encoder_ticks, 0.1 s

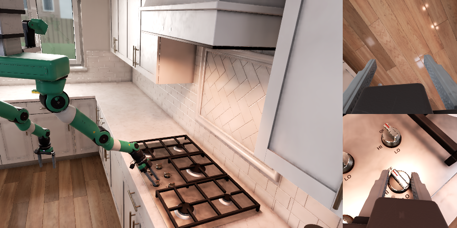R joints 47 35 30 -46 -52 87, 226 -642 946, -19 -63 -76, -95 31 -2, 36. L joints -14 45 5 0 -50 14, 382 107 877, 0 0 -100, 0 -100 0, 80. Torso joints 495. Base. Camera -990 -744 1842, 93 3 -35, 6 -100 7
2579,2444,2386,1522,1460,3039,36,1893,2555,2106,2048,1484,2203,80,495,0,0,2048

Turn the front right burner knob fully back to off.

2576,2473,2327,1513,1468,3088,50,1894,2562,2091,2048,1491,2202,80,495,0,0,2048
